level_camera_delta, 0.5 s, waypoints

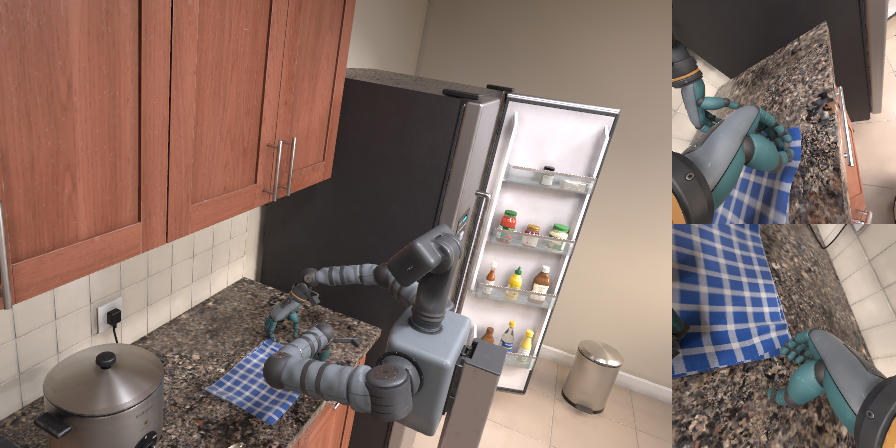R -41 955 1429, 15 99 6, -93 16 -34, 58, tips 15 10 125, 21 84 125, 4 83 125, -13 84 122, -28 86 110. L 83 958 1294, 0 100 5, 3 5 -100, 8, tips 15 -35 124, 21 -59 125, 4 -58 125, -13 -59 122, -28 -61 109. Camera 1886, 5 35 94, 99 -14 0

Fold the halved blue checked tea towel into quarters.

R501504500500500499503t500500500i500506501m500500500r500500500 L501495500500500500501t501500500i500500500m500500500r500500500l500500500
